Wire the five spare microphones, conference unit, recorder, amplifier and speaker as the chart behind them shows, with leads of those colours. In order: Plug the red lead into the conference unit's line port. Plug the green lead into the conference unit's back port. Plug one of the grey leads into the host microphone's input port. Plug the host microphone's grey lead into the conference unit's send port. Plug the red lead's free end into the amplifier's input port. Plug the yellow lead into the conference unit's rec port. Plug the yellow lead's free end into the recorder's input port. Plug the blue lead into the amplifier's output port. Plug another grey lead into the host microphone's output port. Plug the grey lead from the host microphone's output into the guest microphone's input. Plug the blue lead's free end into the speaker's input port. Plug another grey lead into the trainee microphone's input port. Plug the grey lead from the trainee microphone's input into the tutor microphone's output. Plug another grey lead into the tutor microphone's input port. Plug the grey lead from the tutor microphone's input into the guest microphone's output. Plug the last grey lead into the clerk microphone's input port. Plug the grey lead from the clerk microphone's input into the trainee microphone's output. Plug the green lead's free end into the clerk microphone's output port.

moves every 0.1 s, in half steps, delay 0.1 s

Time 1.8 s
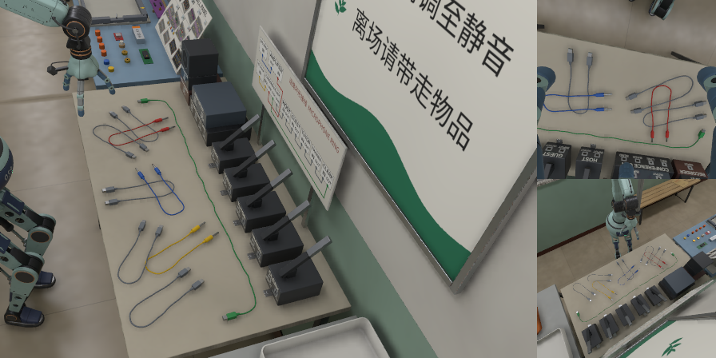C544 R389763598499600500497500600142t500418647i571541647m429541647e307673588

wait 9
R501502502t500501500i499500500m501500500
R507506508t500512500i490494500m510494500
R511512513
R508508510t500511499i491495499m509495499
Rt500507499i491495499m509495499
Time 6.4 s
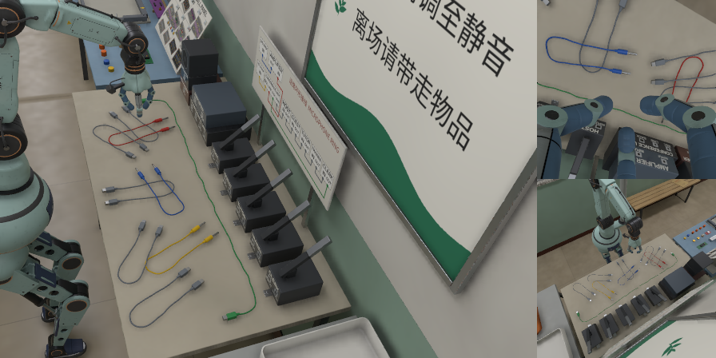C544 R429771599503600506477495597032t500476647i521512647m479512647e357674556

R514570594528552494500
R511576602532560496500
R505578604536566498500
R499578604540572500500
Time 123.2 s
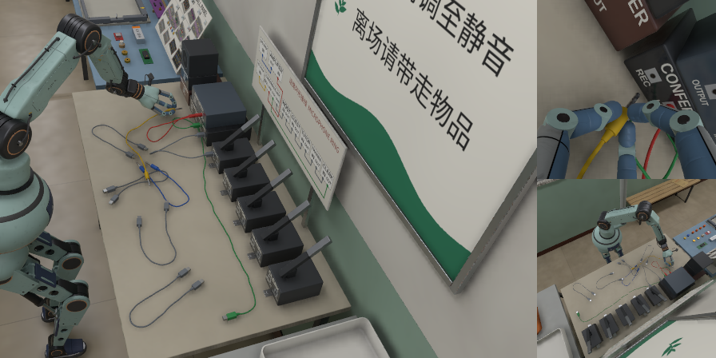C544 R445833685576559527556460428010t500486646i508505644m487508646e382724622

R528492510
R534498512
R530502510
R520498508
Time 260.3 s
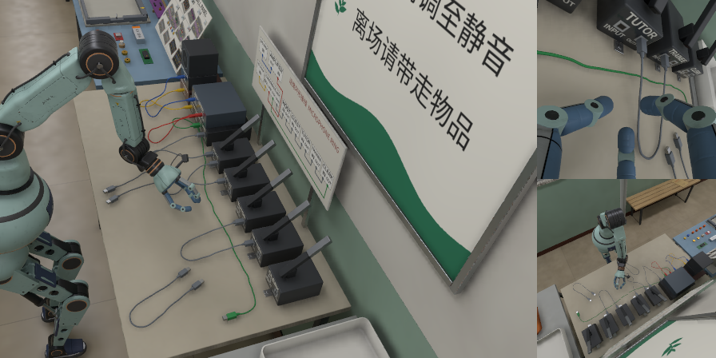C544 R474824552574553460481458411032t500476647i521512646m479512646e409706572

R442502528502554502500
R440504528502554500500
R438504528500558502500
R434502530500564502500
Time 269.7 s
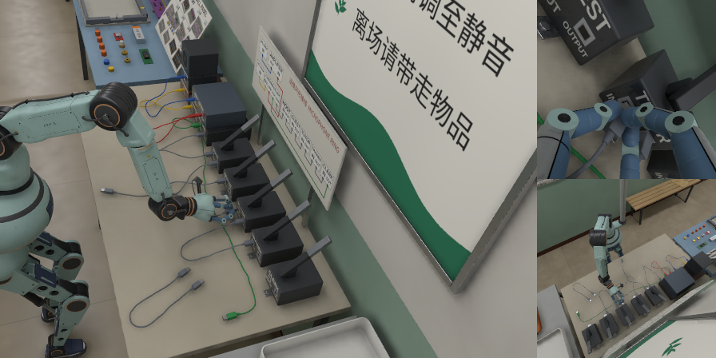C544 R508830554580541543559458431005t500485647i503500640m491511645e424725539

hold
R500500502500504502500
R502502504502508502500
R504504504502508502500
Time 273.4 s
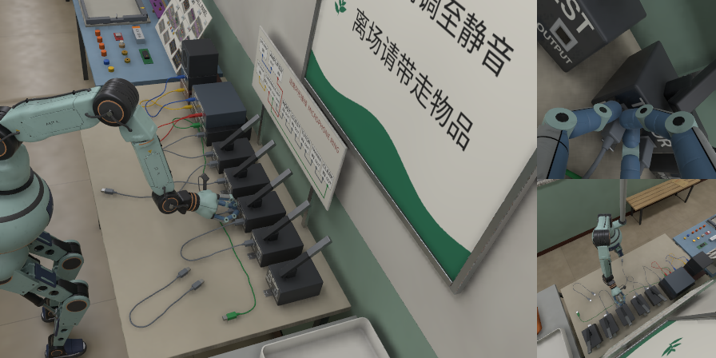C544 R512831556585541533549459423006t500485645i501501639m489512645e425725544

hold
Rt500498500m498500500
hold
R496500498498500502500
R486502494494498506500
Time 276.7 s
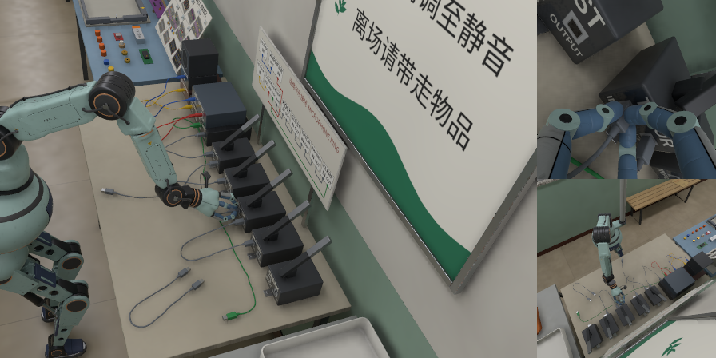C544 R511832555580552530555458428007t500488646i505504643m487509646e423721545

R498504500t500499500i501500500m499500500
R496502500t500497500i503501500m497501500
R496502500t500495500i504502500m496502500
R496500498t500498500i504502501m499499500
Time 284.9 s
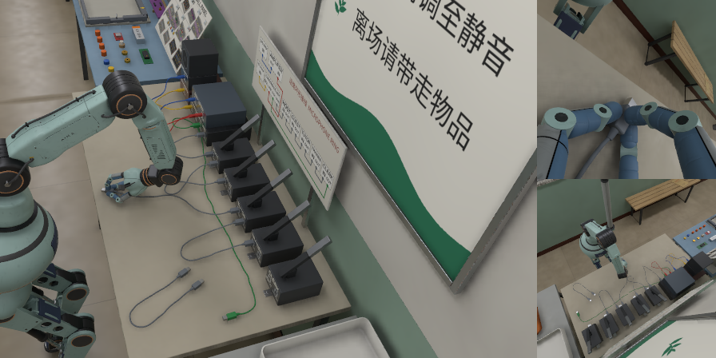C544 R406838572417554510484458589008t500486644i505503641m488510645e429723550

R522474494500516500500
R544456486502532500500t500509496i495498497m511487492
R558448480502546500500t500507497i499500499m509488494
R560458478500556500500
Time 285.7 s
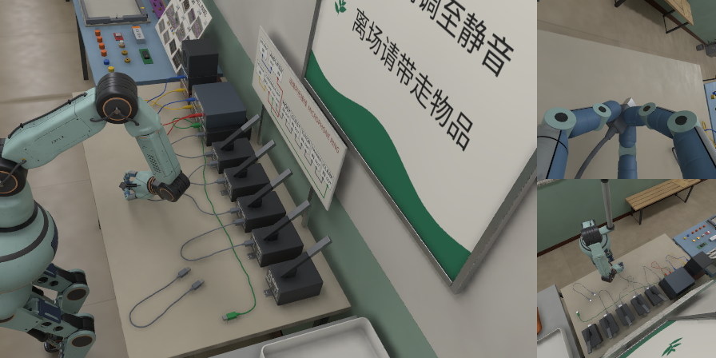C544 R424826567436554555536458583008t500485645i504502641m487509646e429712529

R552492484500566500500m508488494
R552492488502566500500t500509496i497499499m510486492
R554494490502566500500i498500499m509487492
R556496492502566500500
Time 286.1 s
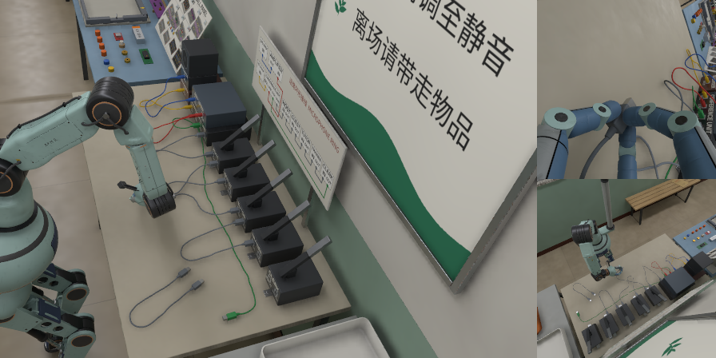C544 R438823564476554581575458550007t500485645i504502641m487508646e427707518

R558496496502566500500t500511495i497499499m511486491
R560496500502566500500t500512494i496498498m513485490
R560500504500566500500t500513493i495497497
R558502506500566500500
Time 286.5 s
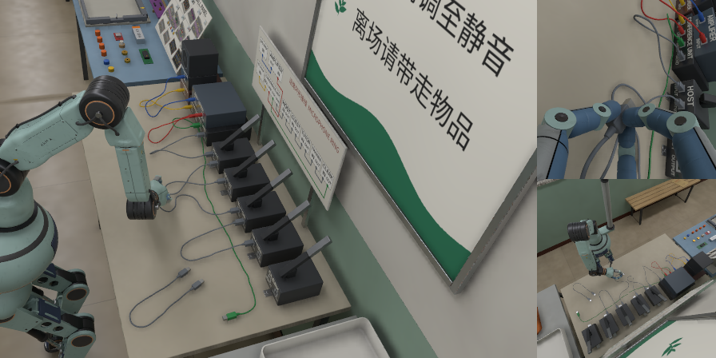C544 R452823563517553583591459508007t500485645i503502641m487508646e424704517

R556502508502564500500i496497497m513485489
R558504512502560498500
R562506518502558498500
R564508522502556498500
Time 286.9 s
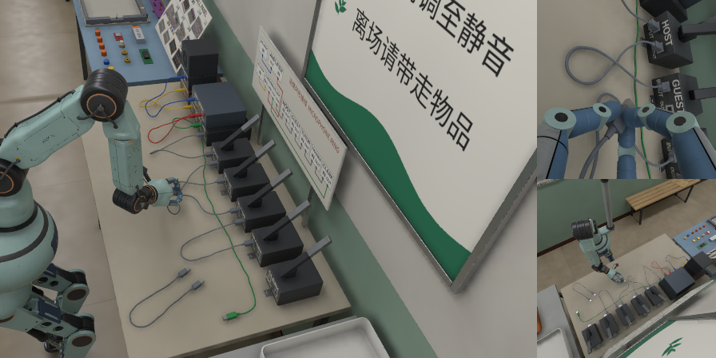C544 R464824564549553570586459471007t500485645i503502640m487508645e424704523

R564510524500554498500
R564512526500554500500t499513493i497498498m513484489
R562514530502550500500
R564516534500536498500
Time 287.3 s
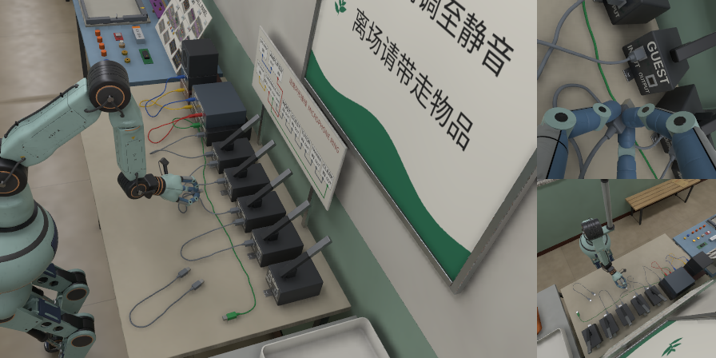C544 R481827567574553541565459436007t500485645i503502640m487508645e423708540

R566520534500522498500
R550518526500512500500
R530512520
R514506512500500498500t499513493i498498498
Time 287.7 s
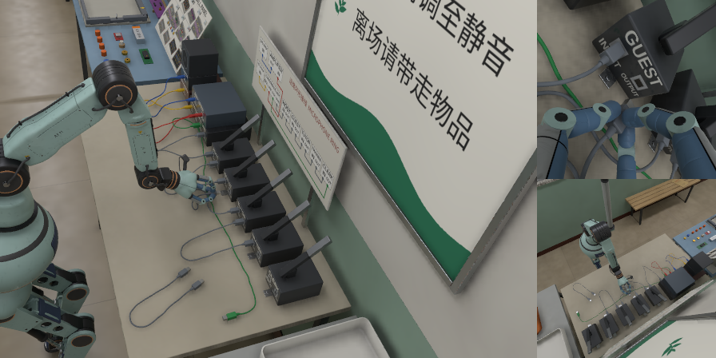C544 R493831572580553530554459427007t500485645i503502640m487508645e425712545

Rt499509496i504501502m509488493
Rt499509496
Rt499510495
Rt499508496i500501500m508491495
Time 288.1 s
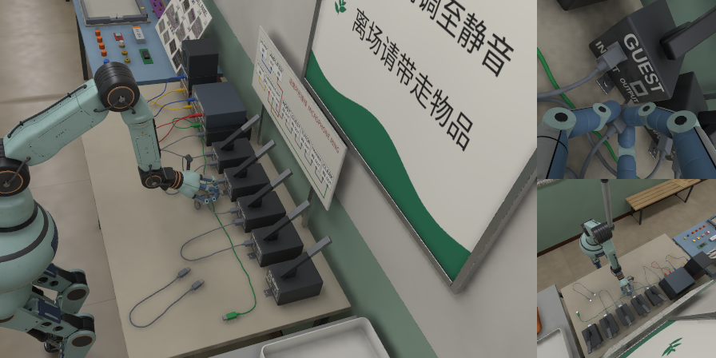C544 R494831573580552529554458427009t500485646i506503642m487508645e426714546

Rt500506497i500501500m506493496
R508496504500498502500
R520492512500492506500
R524494512500490506500
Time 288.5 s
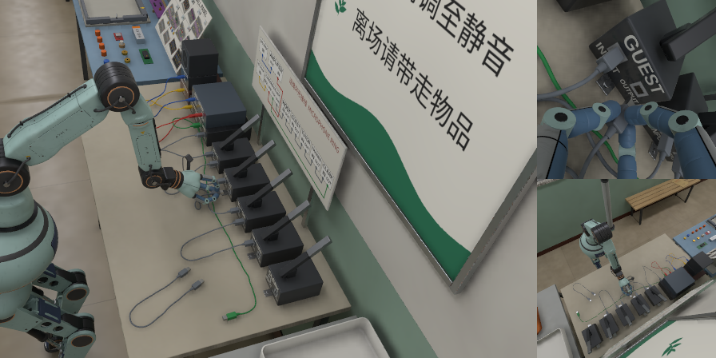C544 R496831574579553531555459428009t500485645i506503642m487508646e425713545

R520498506
R514504502
R512506500
R514504502
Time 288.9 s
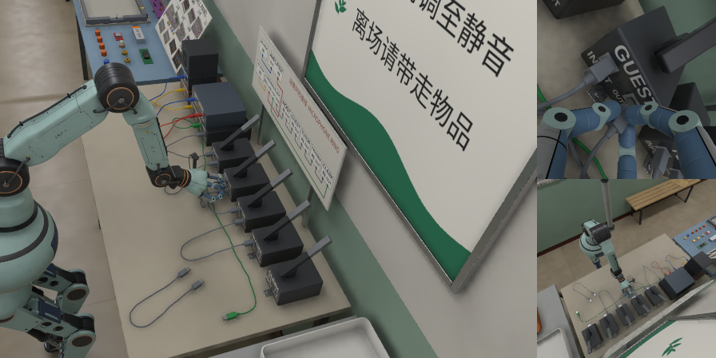C544 R500831575577555533559460430009t500485645i506503642m487508646e427714544

R514500506
R512498506
R508498504t500508496i499499499m508491495
Rt499509496i497498498m510490494
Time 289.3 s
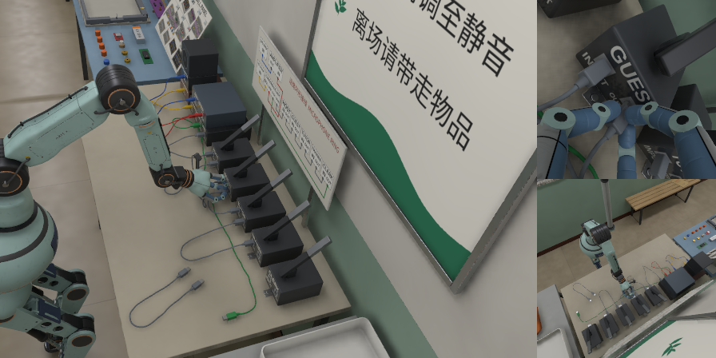C544 R502831576577555533559460430009t500485645i506503642m486508645e427714544

Rt499510495i495497497m511489493
Rt499511495i494497497m512488492
Rt499518490i488493492m520483485
R500500500t499523486i483490486m526480479
Rt500512494i492495494m514489491
Rt500499500i501500500m499500500
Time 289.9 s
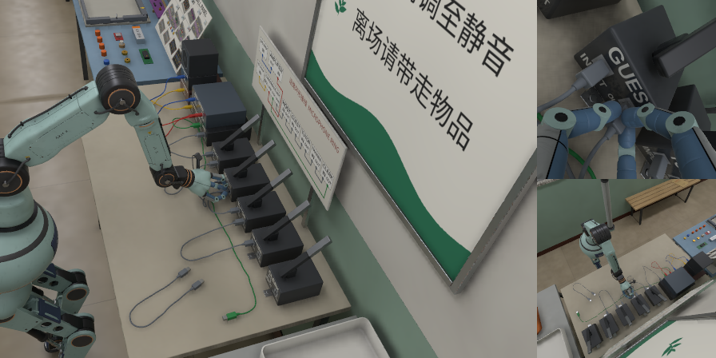C544 R502831576577554533559460430006t500485645i503501640m487508645e427714544

Rt500497500i503502500m498501500
Rt500496500i504502500m496502500
hold
hold
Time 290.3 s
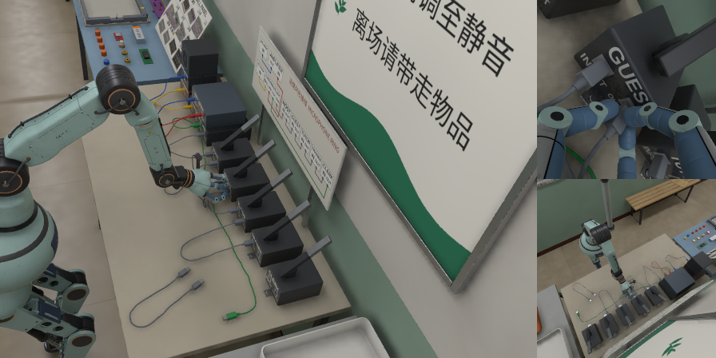C544 R502831576577555533559460430014t500481645i506503640m484510645e427714544

Ri505503502
Rt500498501i508505504m499500501
R496502500i510506505m499500501
R492504498498502498500t500498501i508505504m499501501
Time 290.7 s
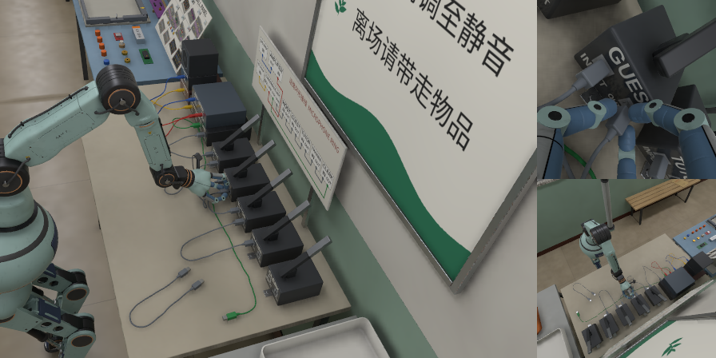C544 R501831576577555533559460430021t500480646i513507644m482510646e427715544

R490504498498504496500
R494504500498504496500i503502501m499500500
Ri502501501m499500500
R500502500
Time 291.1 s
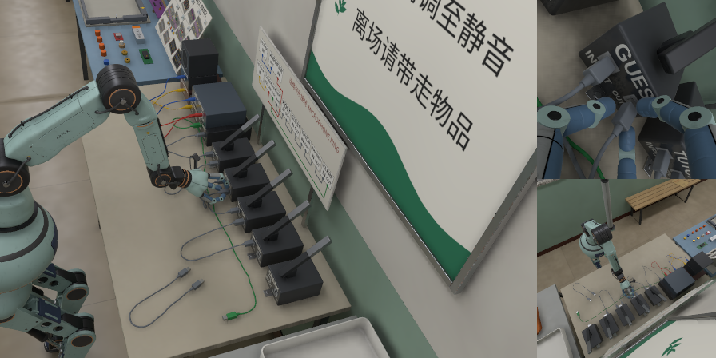C544 R500832576579553531556458429026t500479646i518510646m481511646e427715546

hold
Rt500504500i496498500m504498500
hold
Rt500504500i496498500
Rt500504500i496498500m504497500
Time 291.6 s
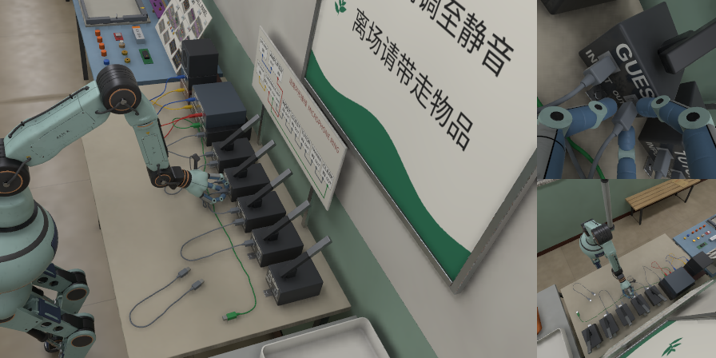C544 R500832576579553531556458429021t500482646i515509646m484510647e427715546

Rt500504500i496498500m500499500
Rt500502500i496498500
Rt500499500i496497500m500500499
Rt500505497i495497497m508495496
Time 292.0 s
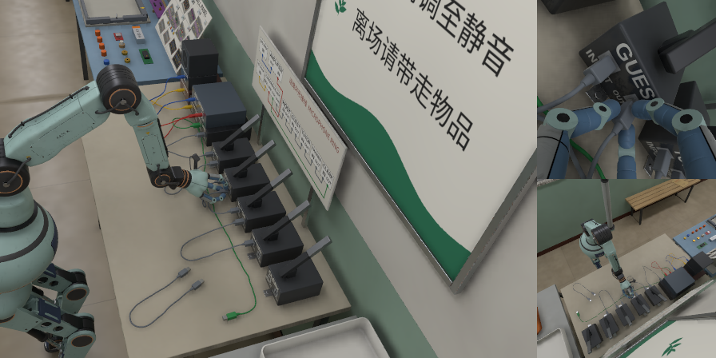C544 R500832576579553531556458429016t500484647i511507646m484510647e427715546

Rt500515493i484490489m520488489
Rt500524486i475485479m530483479
R504500502m528483479
R510500504t500517491i482490487m521485486
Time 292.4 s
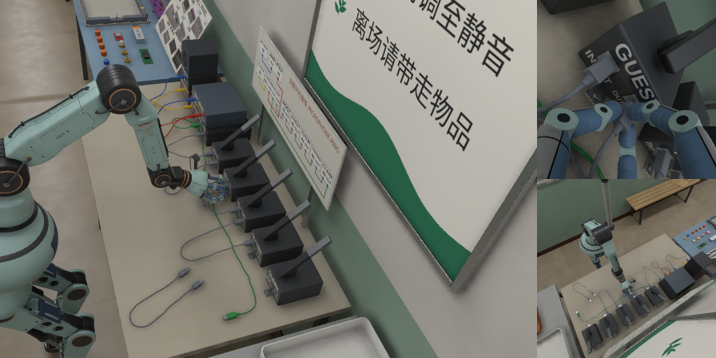C544 R500832576579553531556458429010t500486646i508505645m487509646e427715546

R518502508t500519489i480488485m524483483
R524502510t500521488i478487483m527482480
R524502510t500524485i476486480m530481476
hold
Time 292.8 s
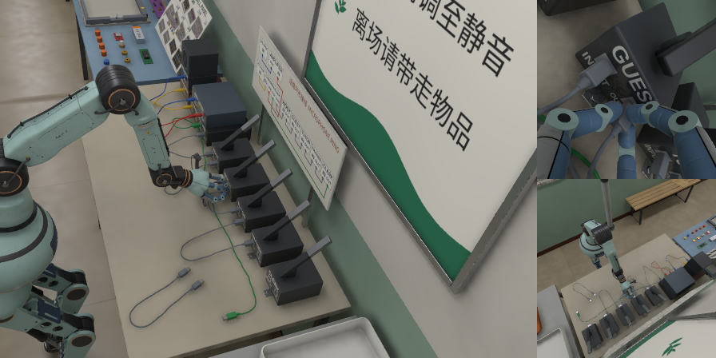C544 R502831576579553531556458429007t500487645i504503642m487509646e427716546

Ri480488483
hold
hold
R504506502t500513493i489494492m516489490
R500506500t500500501i499500500m501500500
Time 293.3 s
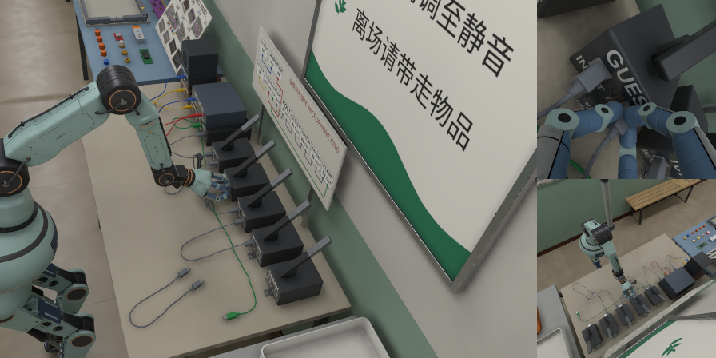C544 R503831577579553531556458429007t500487645i504503642m487509646e427716546

R498506500t500498500i502501500m498501500
R498504498t500496500i503502500m496501500
R498502498t500493500i509505502m494502500
R496500498t500497500i507504502m498499500
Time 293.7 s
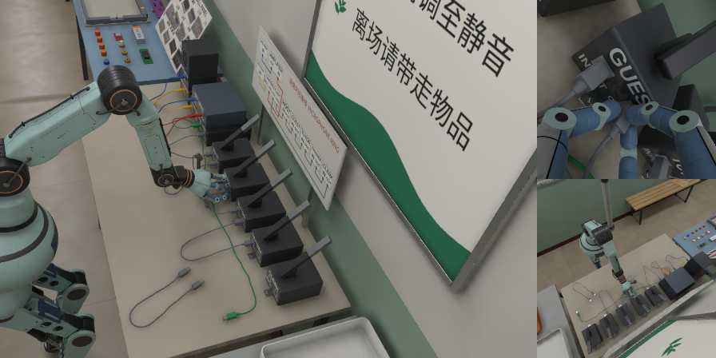C544 R502832576579553531556458429015t500483646i508505642m484511646e427716546

R492496498t500494500i511506503m496501500
R486490496t500496500m497500500
R476480490i507503502
R468474478t500498501i504502502
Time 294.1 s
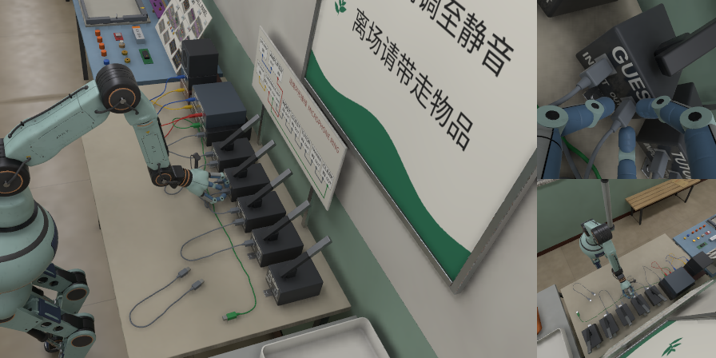C544 R499830575579553531556458429029t500477646i518511645m480512646e426713545

R462472446500496500500
R459476414500492500500
R467486392500490500500
R477496384498488500500
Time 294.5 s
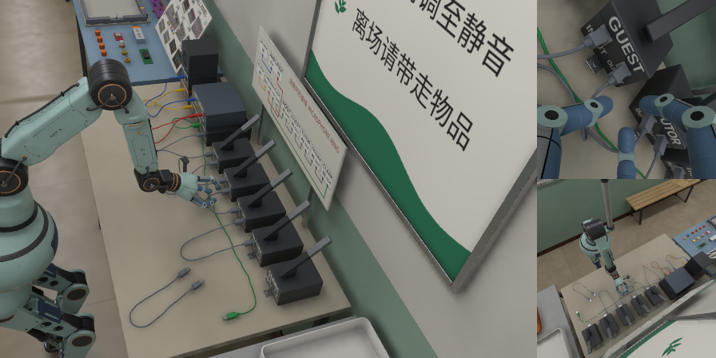C544 R491825559577553534560458432032t500476647i520512647m479512646e424706534

R481500380498484500500
R481502380500484500500
R481504378500484502500
R481502378498482502500
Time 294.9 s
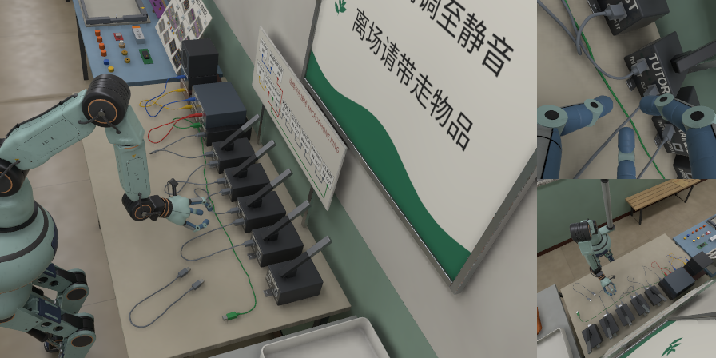C544 R486825533573554543567458439032t500476647i520512647m479512646e426706513

R483502382498482500500
R483502380498482500500
R481502380500484502500
R481500382500484502500
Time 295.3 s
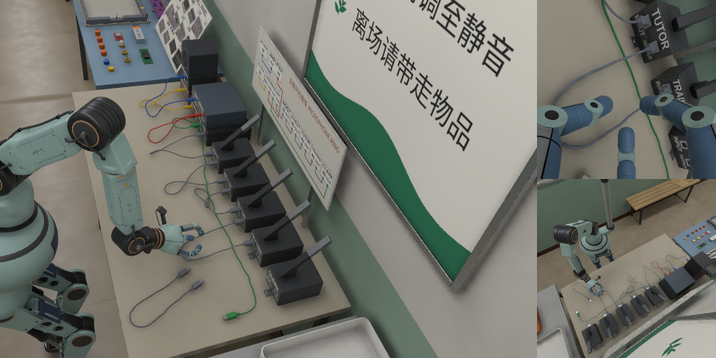C544 R483825511567554551574458448032t500476647i520512647m479512646e424707497

R481502382498486502500
R481504382498486502500
R485516396498488500500
R493530418498492500500
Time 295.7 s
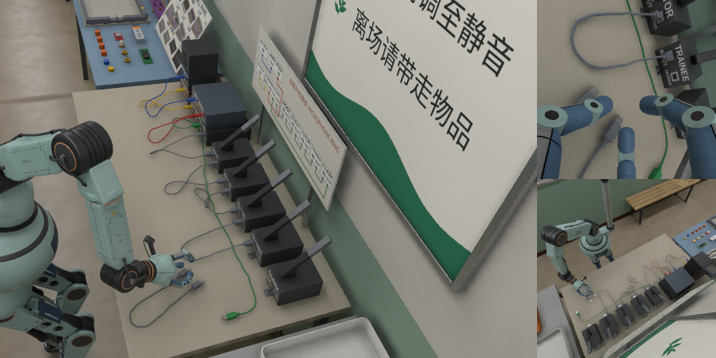C544 R478826483560554558580458457032t500476647i520512647m479512646e420712475

R500536456500496500500
R504530488
R504518504
hold
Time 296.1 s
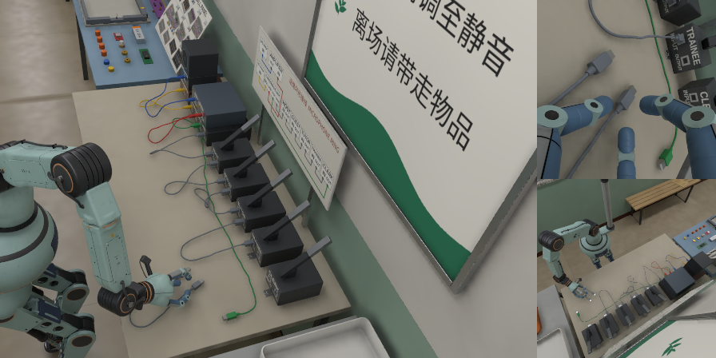C544 R479833478559554560581458458032t500476647i520512647m479512646e421719470

hold
hold
R514504508500498500500
R528508518500494500500
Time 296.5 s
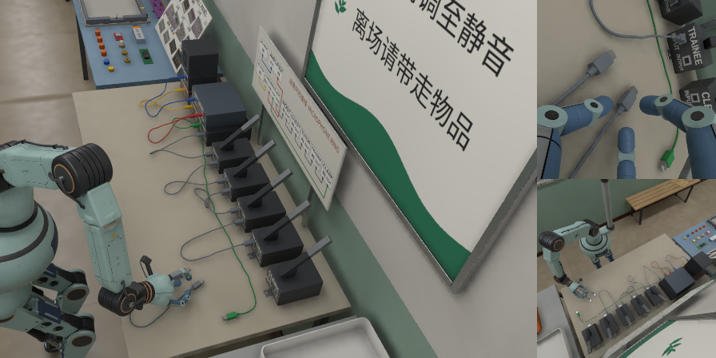C544 R480833479559554560581458459032t500476647i520512647m479512646e422719470

R534510520500494500500
R532512520500494500500
R520516514
R510520510t500507500i494497500m504498501
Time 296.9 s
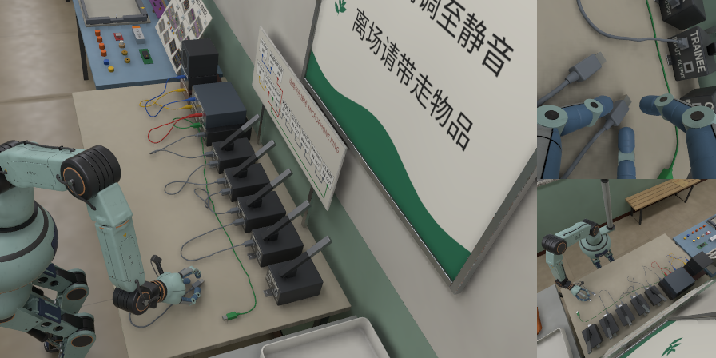C544 R486836483556554562583458462032t500476647i520512647m479512646e426723473

R504518504t500513500i489494500m510495501
R502512500m510494501
R500508498t500503499i494497498m505496498
R500506500t500506495i490494493m510491492
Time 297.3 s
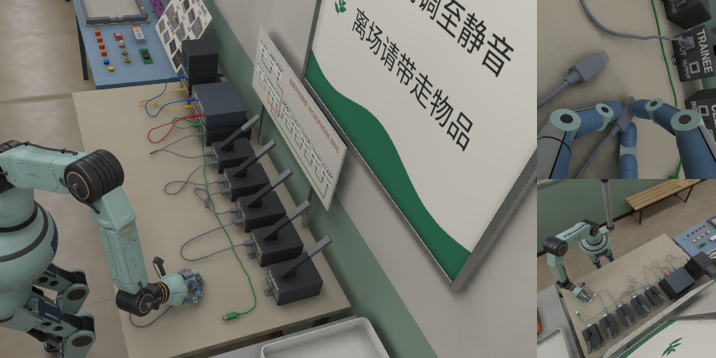C544 R486838483556554563582458462013t500487647i511506647m486511648e427725472

Rt500510493i486492489m516487487
Rt500511494
Ri491495494m515486489
hold
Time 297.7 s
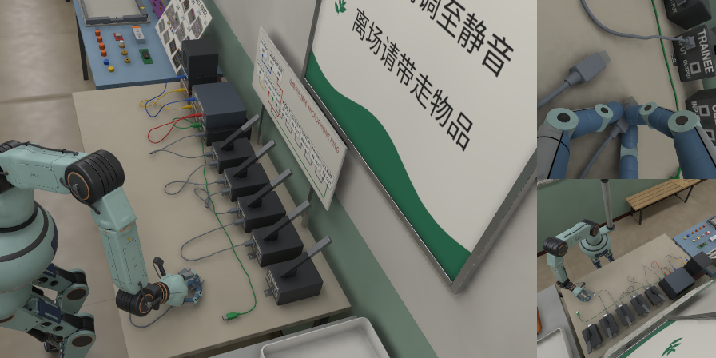C544 R486838483556554562582458462008t500487645i505503642m488511646e427726472

hold
R510490498500506500500
R522476498500512500500m514485490
R546464498500520500500t500509496i496498498m511487492
R568462498500528500500t500507497i499500500m509489494
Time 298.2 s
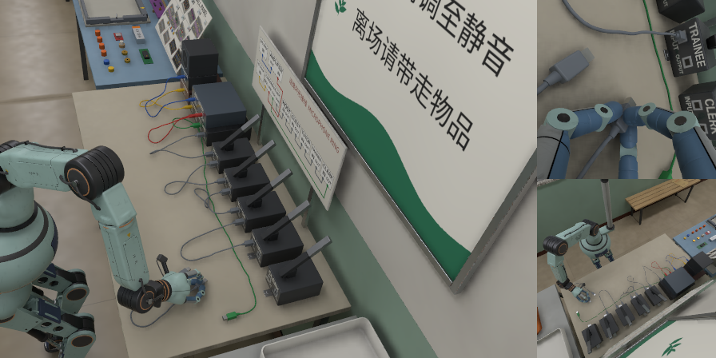C544 R490835483560554559580458457007t500487645i504502641m487510646e427724474

R582470497502532498500t500508496
R588482499502534498500t500510495i497499499m511488492
R590492501502534498500t500511494i495498497m513486491
R588498505502532498500t500513493i494497496m514485489
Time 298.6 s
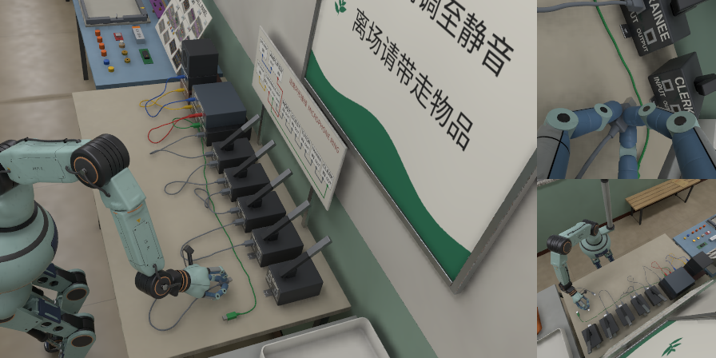C544 R511830482574553542566458437007t500486646i504502642m487509646e430721483

R584504511502526498500
R574506513500520498500m514485489
R552506512500514498500
R532506508500508498500
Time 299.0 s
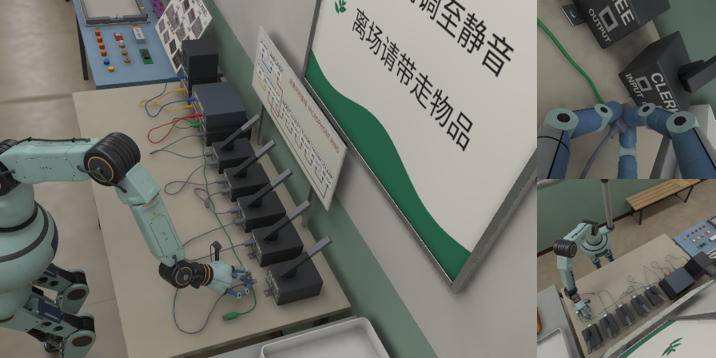C544 R527831484579552531555459428007t500486645i504502641m487509646e435726489

R516502504t500510495i497499499m511486492
R504500502t500508496i500501500m508487493
hold
hold
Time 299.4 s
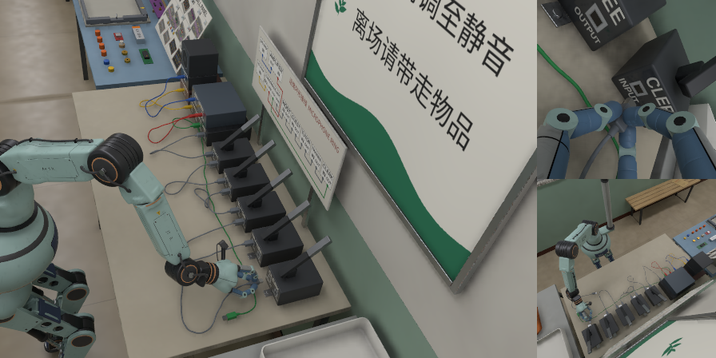C544 R528831485580552530554458427007t500486646i504503641m486509646e435727490

Rt500509495i501500500
hold
R508498506498502500500
R518494514t500506497i502501501m505492496
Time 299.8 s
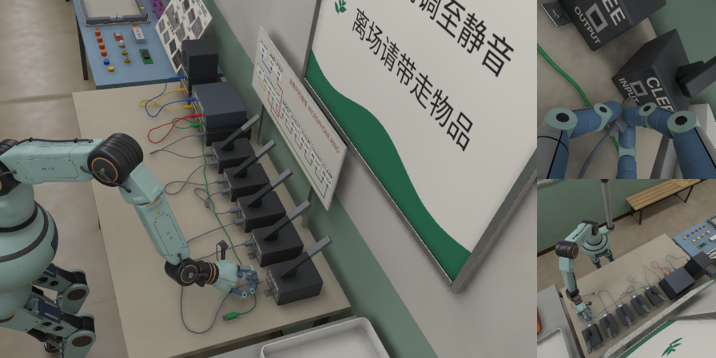C544 R529831485580552529554458427008t500486645i505503641m486509646e436726490

R520496514
R516502506
R514506502
R512506500
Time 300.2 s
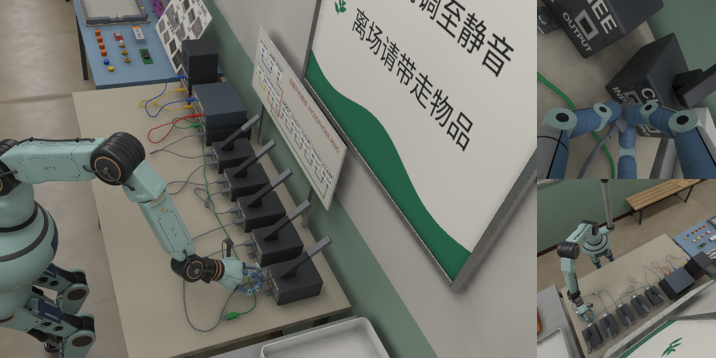C544 R533831487580552529553457427009t500486645i506504642m486509646e437728492

R510504502
R510500504
R506498504
R504498502t500507497i498499499m508491495
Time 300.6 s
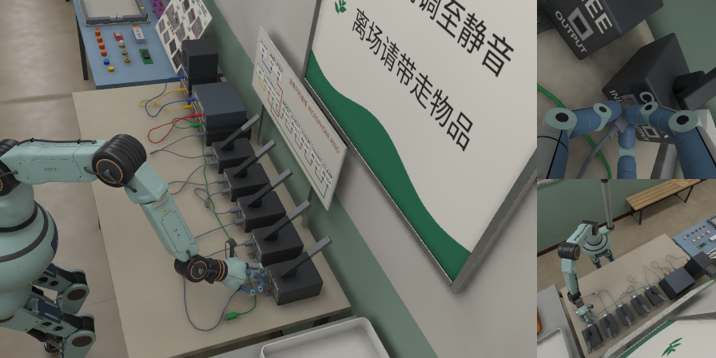C544 R535832487580552529554458427010t500486645i506504642m486509646e437729492

Rt500509496i496498498m509490494
Rt500510495i495497497m511489493
Rt500513494i492495495m514486491
R506500502t500520488i485491488m523482482
R510500504t500523486i482489485m527480478
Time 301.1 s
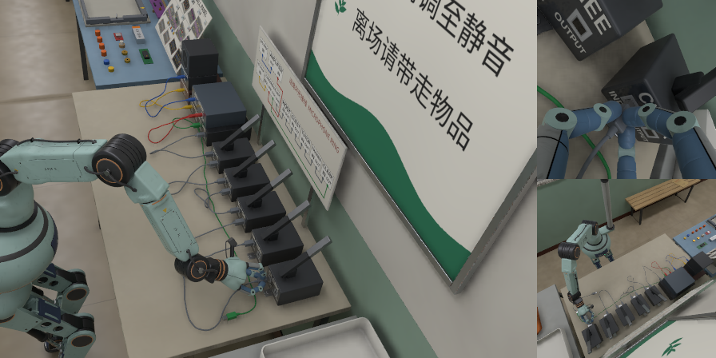C544 R535831487580552529554458427007t500486645i503502641m486508645e437729492

R514502506i482490485
R516504508
R518504508
R520504508
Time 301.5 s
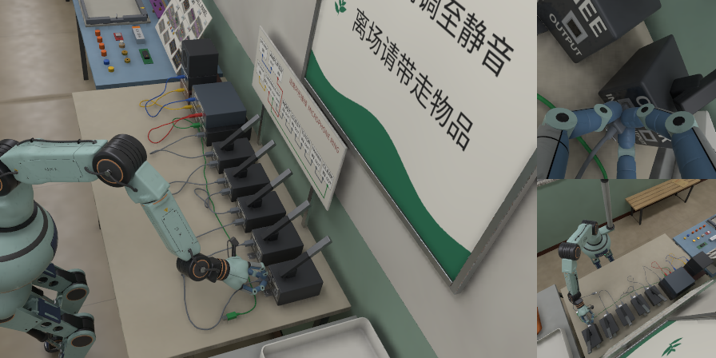C544 R536831488580552528553457427006t500486645i502501640m486508645e438730492

R518504508
hold
Rm529484478
hold
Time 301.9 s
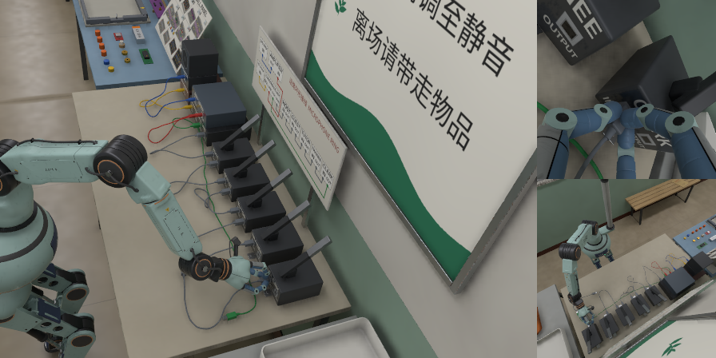C544 R537831488580552528553458427005t500486645i502501639m486507645e438730493

Rt500519490i486492490m524486484
R502502502t500507496i494497496m510494495
R492498498t500499500i501500500m499500500
R480488494t500497500i502501500m497500500
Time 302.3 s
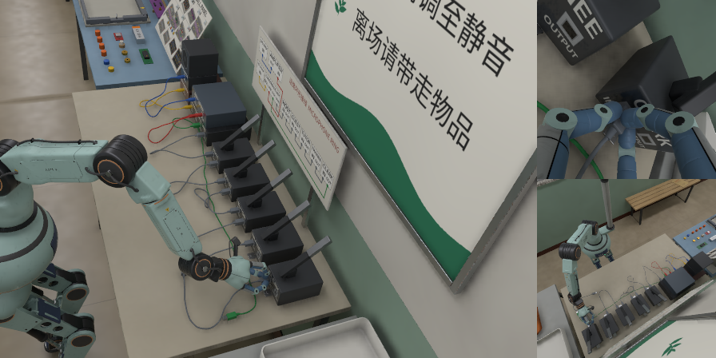C544 R537831488580552529554458427006t500486645i502501640m486509646e438729493

R464476488t500495500i505502500m496501499
R438468482500482500500t500492501i512507504m494501500
R416470483498460500500i514508505
R410484485498444502500i512508505m497502501
